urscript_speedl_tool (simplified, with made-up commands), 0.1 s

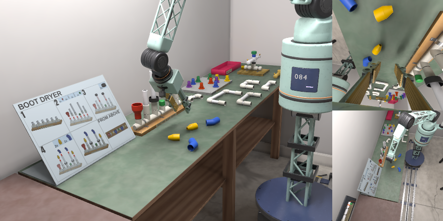R 43 542 1519, 31 80 51, -86 1 51, 55. Base. Camera 650, -2 34 94, 100 6 0

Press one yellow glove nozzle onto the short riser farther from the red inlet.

speedl(in_tool([0.070, -0.077, -0.023, 0.43, -0.07, 0.58]), a=5)
rq_move(175)
set_base([0.000, 0.000, 0.00])
